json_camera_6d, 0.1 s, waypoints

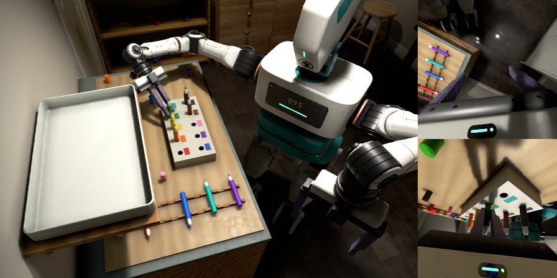R -157 -110 1178, 51 83 21, 70 -55 45, 17. L 260 206 672, 0 64 77, 79 47 -39, 128. Base. Camera 929, 0 -64 -77
{"right": {"position": [-0.157, -0.110, 1.178], "rotation": [-0.494, 0.083, 0.866, 0.703, -0.547, 0.454], "gripper": 0.017}, "left": {"position": [0.260, 0.206, 0.672], "rotation": [0.609, -0.610, 0.507, 0.793, 0.472, -0.385], "gripper": 0.128}, "base": [0.000, 0.000, 0.000]}

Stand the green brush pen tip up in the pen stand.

{"right": {"position": [-0.157, -0.104, 1.186], "rotation": [-0.499, 0.077, 0.863, 0.702, -0.548, 0.454], "gripper": 0.031}, "left": {"position": [0.260, 0.206, 0.672], "rotation": [0.609, -0.610, 0.507, 0.793, 0.472, -0.385], "gripper": 0.128}, "base": [0.000, 0.000, 0.000]}
